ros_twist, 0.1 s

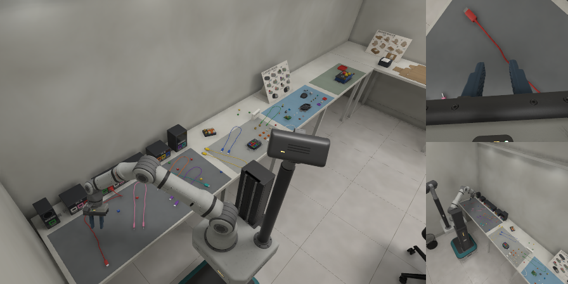R 469 -484 135, 29 30 -91, 72 -69 0, 35. Base. Camera 617 432 1419, -54 -52 -66, -72 69 6

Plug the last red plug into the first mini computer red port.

twist: {linear: {x: 0.089, y: 0.200, z: -0.100}, angular: {x: -0.06, y: -0.02, z: 1.16}}
gripper: {position: 0.035}
cmd_vel: {linear: {x: 0.000, y: 0.000}, angular: {z: 0.00}}
